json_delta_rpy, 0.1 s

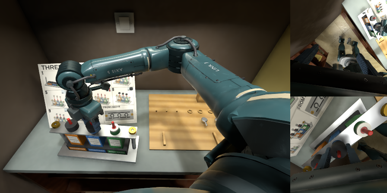R 449 -65 154, 0 0 -100, -92 -39 0, 42. L 331 253 542, 0 0 -100, 0 -100 0, 110. Base. Head -35 41. Camera 98 -48 551, 61 -43 -66, -58 -82 0

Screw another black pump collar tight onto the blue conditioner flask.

{"right": {"position": {"x": 0.1, "y": 0.0, "z": -0.8}, "rotation": {"roll": 0.0, "pitch": 0.0, "yaw": -10.1}, "grip": 0.30}}
